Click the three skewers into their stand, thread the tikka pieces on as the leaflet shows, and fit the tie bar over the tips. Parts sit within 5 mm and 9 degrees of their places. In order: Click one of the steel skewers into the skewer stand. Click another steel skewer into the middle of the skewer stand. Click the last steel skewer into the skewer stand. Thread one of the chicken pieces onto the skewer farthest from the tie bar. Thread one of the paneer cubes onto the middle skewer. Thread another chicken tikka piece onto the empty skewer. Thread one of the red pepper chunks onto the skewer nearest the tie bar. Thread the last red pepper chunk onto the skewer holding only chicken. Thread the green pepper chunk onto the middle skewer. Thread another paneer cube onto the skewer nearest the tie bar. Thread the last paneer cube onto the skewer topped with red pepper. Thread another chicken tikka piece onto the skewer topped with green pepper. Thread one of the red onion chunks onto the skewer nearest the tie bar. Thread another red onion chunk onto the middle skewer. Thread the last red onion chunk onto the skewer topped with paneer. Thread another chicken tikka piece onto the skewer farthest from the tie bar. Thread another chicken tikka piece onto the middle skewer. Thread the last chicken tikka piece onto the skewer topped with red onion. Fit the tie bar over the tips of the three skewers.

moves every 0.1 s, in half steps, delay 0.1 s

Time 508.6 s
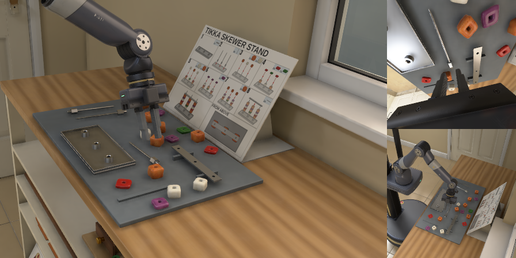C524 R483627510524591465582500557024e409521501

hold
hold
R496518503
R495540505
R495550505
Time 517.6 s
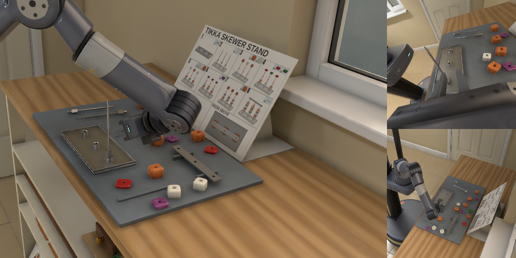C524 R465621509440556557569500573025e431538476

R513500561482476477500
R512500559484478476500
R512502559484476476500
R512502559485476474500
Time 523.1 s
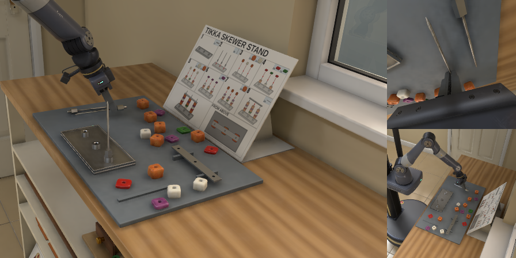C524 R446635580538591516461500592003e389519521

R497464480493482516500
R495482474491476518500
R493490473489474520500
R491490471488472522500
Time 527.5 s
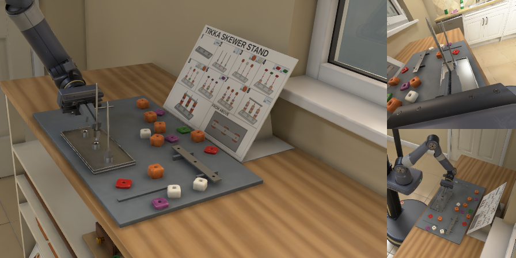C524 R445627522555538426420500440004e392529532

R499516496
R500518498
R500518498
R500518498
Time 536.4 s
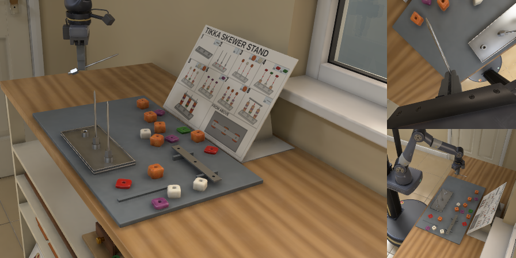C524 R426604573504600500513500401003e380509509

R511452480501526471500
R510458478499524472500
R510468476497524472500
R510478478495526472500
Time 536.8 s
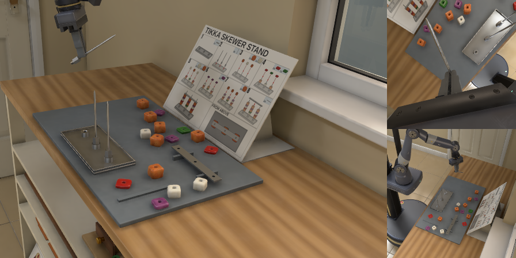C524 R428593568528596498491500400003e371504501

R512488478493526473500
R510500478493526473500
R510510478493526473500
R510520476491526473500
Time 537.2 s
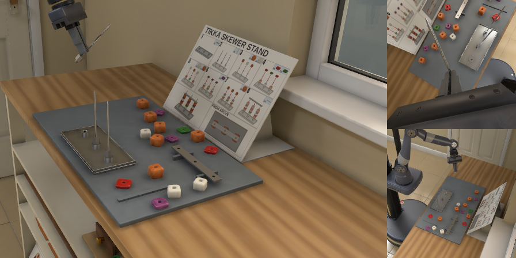C524 R430591564543589488474500403003e369503502

R510530476489526473500
R510540476487526474500
R510544476486526476500
R510546476486526476500
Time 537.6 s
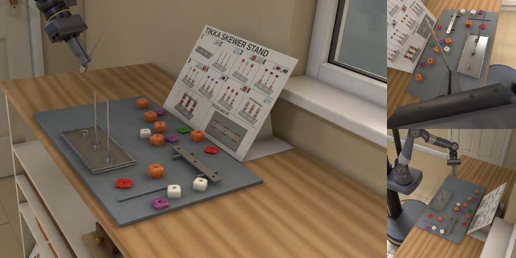C524 R433599559557576469453500412003e372508513

R510548476486526476500
R510548476484524476500
R510550476482526479500
R510550476482526479500
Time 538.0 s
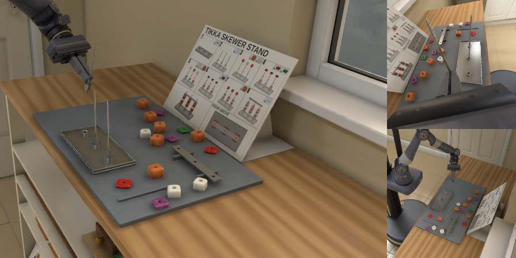C524 R435609554562561450437500422003e376518527

R510550476480526479500
R510546476480524481500
R508538478483520485500
R505526483488516490500
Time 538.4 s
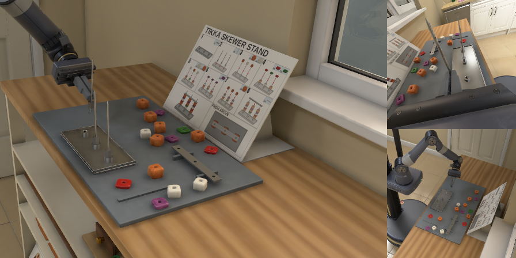C524 R437620550558543431423500436003e383531539

R502514489493508495500
hold
R500498498500500500500
hold
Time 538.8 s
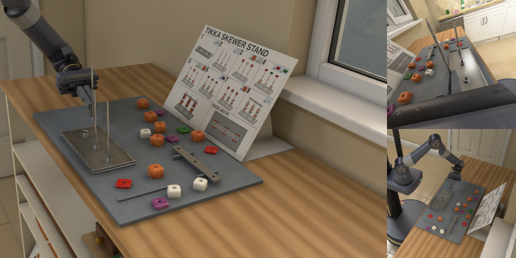C524 R438623548556538426420500440003e384535542

R497500494
R492506477
R485510460
R484512454
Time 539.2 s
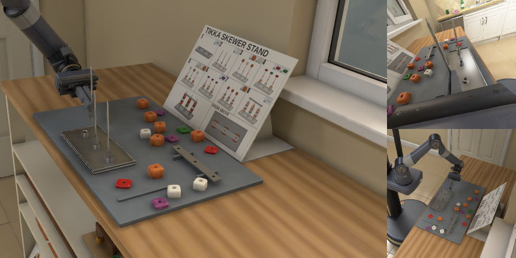C524 R436624545556538426420500440003e384534541

R485514462
R492516475
R496516489
R499518494
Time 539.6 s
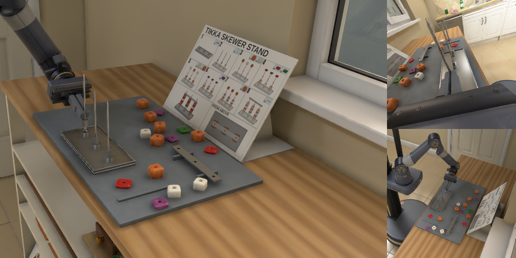C524 R434627539556538426420500440003e384533540

R499518496
R500518498
R500516498
R500516498
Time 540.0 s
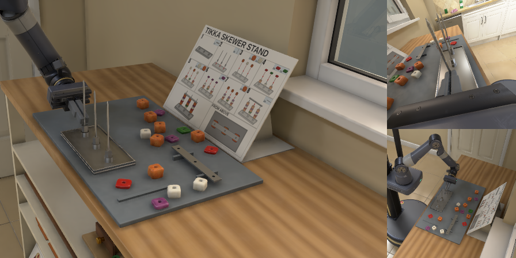C524 R434631539556537426420500440003e385536542

hold
hold
R500504498
R500496498
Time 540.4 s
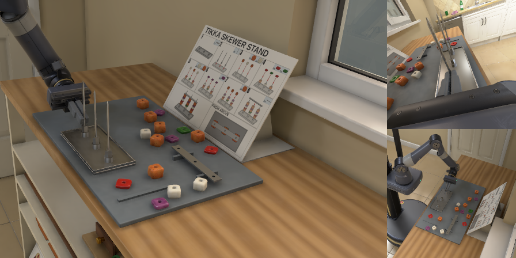C524 R434631539556536426420501440003e385536542

R500494498
hold
hold
R500496498
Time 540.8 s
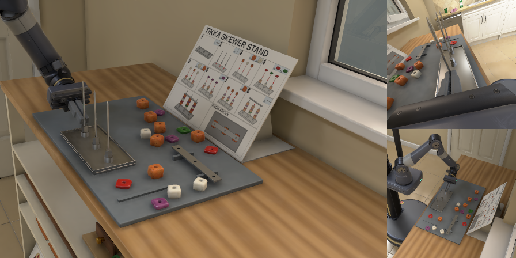C524 R434631539556538426420501440003e385535542

R500498498498500500519
hold
R500500498
hold
hold
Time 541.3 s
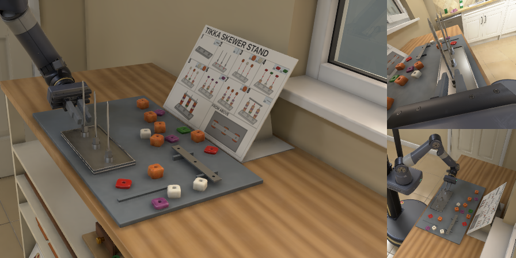C524 R434631539556538426420500440022e385535542

hold
R489492516502500502500
R480486536
R488484557507498505500
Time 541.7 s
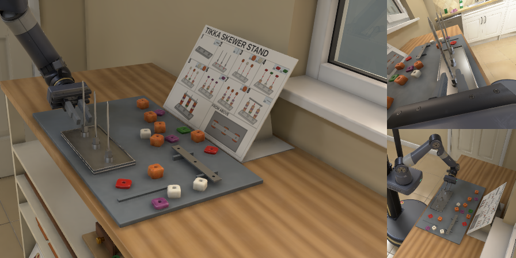C524 R432630541555539426420500440022e383535543

R506488568514498510521
R534492575521498515500
R554498578526496520500
R562500576528494521500
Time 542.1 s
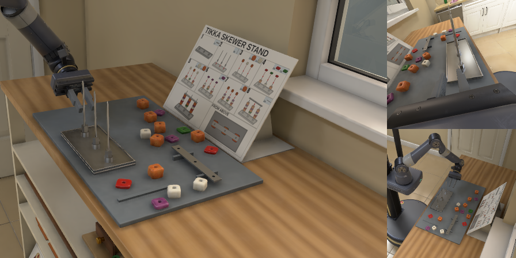C524 R434628555553549431421500439031e383535543

R562500576528494519500
R564500578528494521500
R566498578528494521500
R564498578528494521500
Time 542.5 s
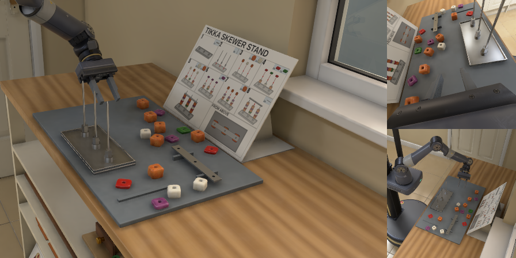C524 R447628572546569444423500436043e390538542

R563498578526496522500
R560498573524496520500
R554500566524494518500
R544500553519496515500
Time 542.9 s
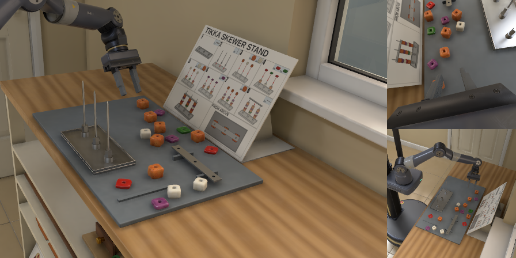C524 R462628591534586462425499433043e401553545

R533500537514498512500
R518500519509498506500
hold
hold
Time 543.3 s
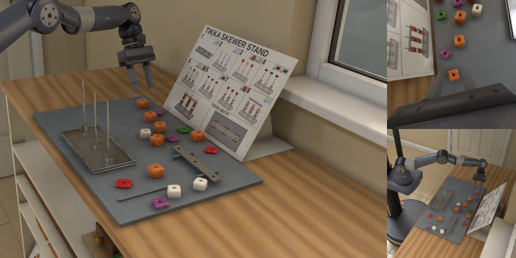C524 R468628598528591470427500432043e405561546

hold
R498514498500502500500
R496530499500504500500
R496540499
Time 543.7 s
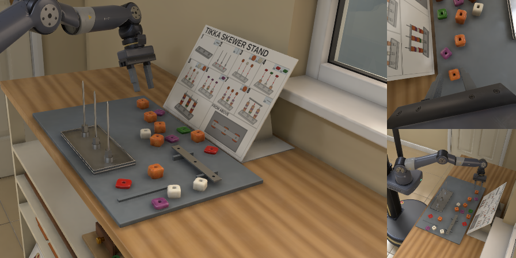C524 R467630598527591470426500433043e405563546

R497538496500502500500
R497532496
R500522498
R500510498
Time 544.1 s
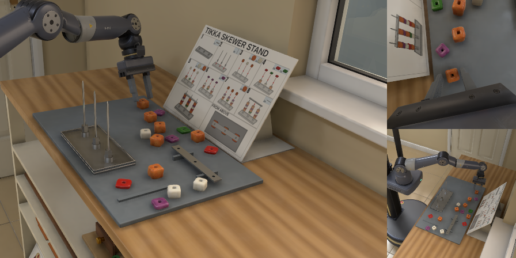C524 R467638598527591469425500434043e405566547

R500504498
hold
R500498498500500500483
R499498496
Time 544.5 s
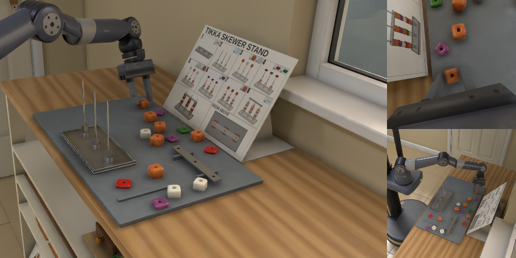C524 R467639599527591469425500434043e405567547

hold
hold
hold
hold
R498484498
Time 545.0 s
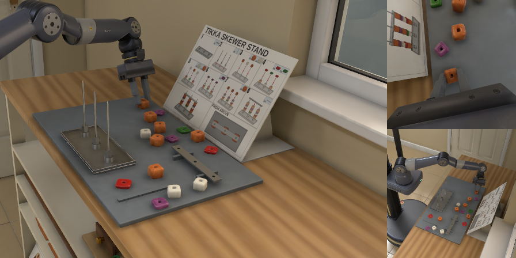C524 R467639598527591469425500434028e405567547

R497458496
R491436483
R478422465502502500500
R464422447502506500500
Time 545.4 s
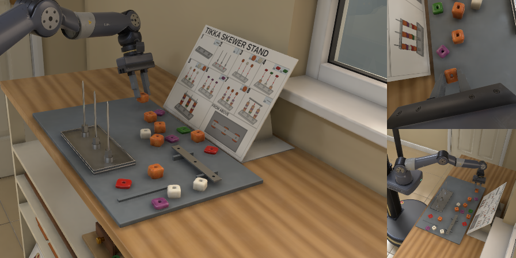C524 R466630596527591469425500434028e403555544

R453438431500506500500
R445450420498506500500
R443450417500508500500
R443450417500508500500
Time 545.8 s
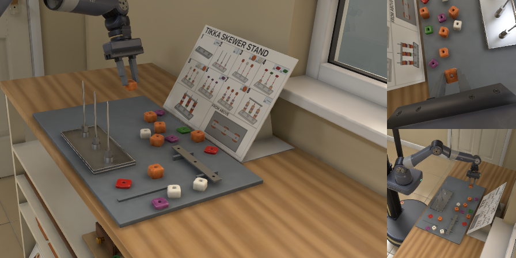C524 R456617582526591469422501437028e395531532

R443450417498506502500
R443450417498506502500
R442448415500508500500
R443450417500508500500
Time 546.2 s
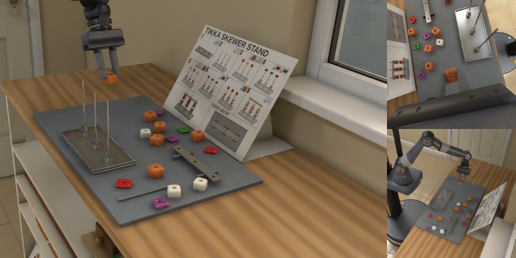C524 R444606564524591468419501441028e385514517

R443450417498508500500
R450456425498506502500
R459464440498504502500
R475476464498504500500
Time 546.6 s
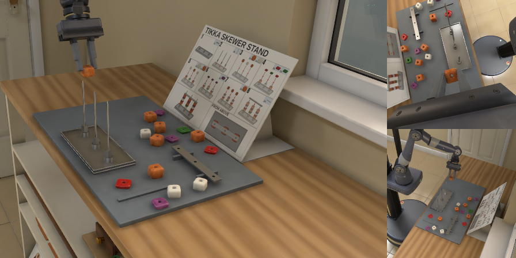C524 R432596547523591467417500445028e375505503

R489488484
hold
hold
hold
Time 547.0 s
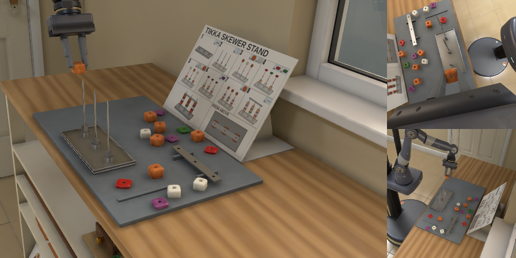C524 R430594544522591466416500446028e374504501

hold
R511502482
R521506468
R521508468
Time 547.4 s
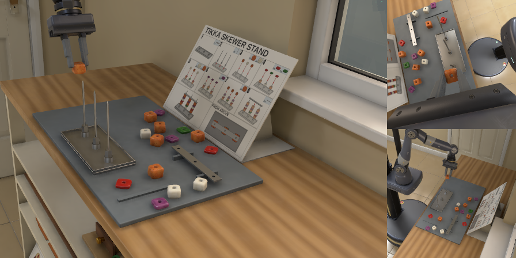C524 R432595542522591465416500446028e374504500

R512510478
R506514487
R501516496
R500520500
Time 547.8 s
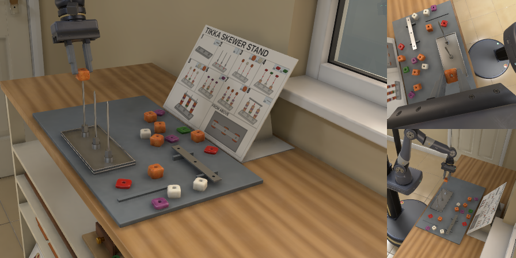C524 R434597538522591465416500446028e375504500

R500530500
R500550498
R500572498
R500580498502500500500
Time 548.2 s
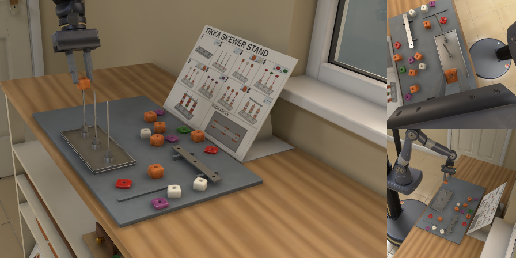C524 R434607538522591465416500446028e379506504

R500582498
R500578498
R500566498
R500548498
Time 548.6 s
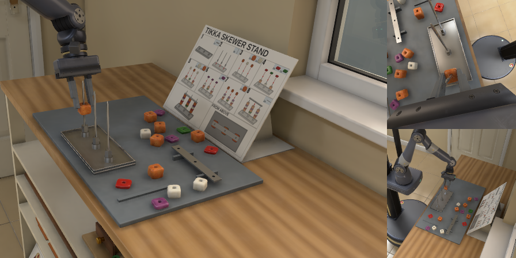C524 R434624538522591466416500446028e385511512

R500530498500500500512
R498514498
hold
hold
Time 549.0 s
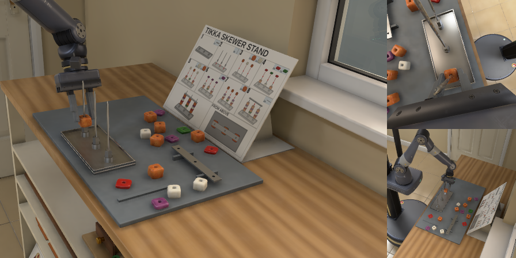C524 R434630538522591465416500446037e387513514

hold
hold
R491480516
R484462533500502500500
R497456541500506500500
